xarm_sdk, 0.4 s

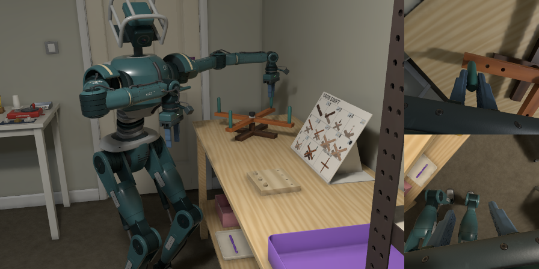R 332 -121 172, 0 1 -100, 33 -95 -1, 58. L 214 780 171, 1 1 -100, 7 -100 0, 17. Base. Camera 1366 -1139 659, -63 72 -31, 76 65 -3
right.set_servo_cartesian([331.9, -121.2, 171.7, -179.7, -0.1, 19.1])
right.set_gripper_position(445)
left.set_servo_cartesian([214.0, 779.7, 171.5, -179.7, -0.6, 4.0])
left.set_gripper_position(128)
base.move(0.0, 0.0, 0.0)

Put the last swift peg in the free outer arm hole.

right.set_servo_cartesian([331.9, -121.3, 171.7, -179.7, -0.2, 19.1])
left.set_servo_cartesian([213.5, 780.0, 165.4, -179.7, -0.6, 4.1])
left.set_gripper_position(0)
